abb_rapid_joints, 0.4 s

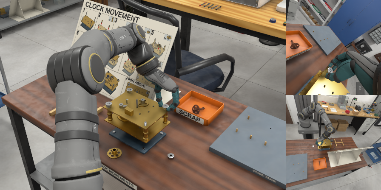R joints -50 42 -30 72 -15 84 112, 505 152 119, 0 -1 -100, 10 -99 1, 16, tips 12 23 105, 21 52 105, 5 52 105. Torso joints 530. Base. Camera -143 -296 702, 63 52 -57, 63 -78 -1
MoveAbsJ [-50.1,42.3,-30.2,71.6,-15.3,83.6,112.1], vmax, fine, tool0;
g_MoveTo 16.4;
Set_thumb [12.4,23.3,104.9];
Set_index [20.8,52.2,104.9];
Set_middle [5.1,52.3,104.9];
Set_torso [530.4];
Set_base [0.0,0.0,0.0];

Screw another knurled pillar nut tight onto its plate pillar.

MoveAbsJ [-52.1,18.9,-26.8,104.7,-34.1,40.8,77.6], vmax, fine, tool0;
g_MoveTo 22.0;
Set_thumb [12.2,21.1,103.9];
Set_index [20.8,56.2,104.9];
Set_middle [5.2,55.8,104.9];
Set_base [0.0,-0.1,0.0];
